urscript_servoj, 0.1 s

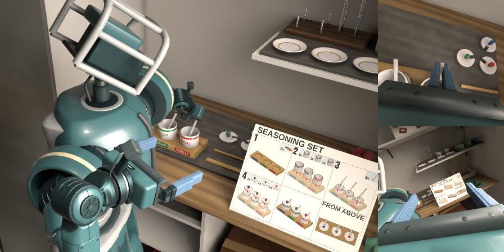R joints 48 48 31 132 -62 89 19, 278 -225 569, 45 88 -15, 88 -47 -11, 110. L joints -56 19 57 129 -161 70 57, 116 622 121, 16 65 -74, 97 -23 1, 7. Torso joints 503. Base. Camera 476 -875 1089, -21 81 -55, 96 28 4
servoj([0.8422, 0.8346, 0.5418, 2.3107, -1.0750, 1.5592, 0.3353]) # right
rq_move(0) # right
servoj([-0.9754, 0.3275, 0.9984, 2.2438, -2.8102, 1.2140, 0.9868]) # left
rq_move(239) # left
set_torso([0.503])
set_base([0.000, 0.000, 0.0000])

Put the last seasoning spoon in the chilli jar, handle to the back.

servoj([-1.0122, 0.3466, 0.9548, 2.2258, -2.8358, 1.1719, 1.0483]) # left
rq_move(255) # left
set_base([0.000, 0.000, -0.0004])
